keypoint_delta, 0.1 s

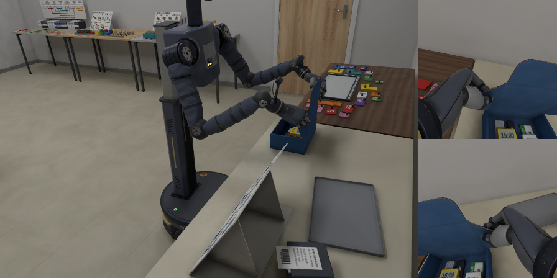R 376 610 1249, 56 65 51, 69 -2 -73, 0, tips 16 39 125, 23 52 126, 4 52 125, -12 52 122, -28 50 109. L 513 609 1506, -12 65 -75, -98 2 18, 0, tips 14 -37 124, 17 -49 125, 4 -50 125, -12 -49 122, -28 -49 109. Base. Camera 1543, -3 48 88, 100 6 0

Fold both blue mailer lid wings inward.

R485502519524498476519498472t502524490i498488495m500495498r500498499l501498499 L476503501533498494533498501t503476490i502513495m500505497r501504498l500501500 B500500500
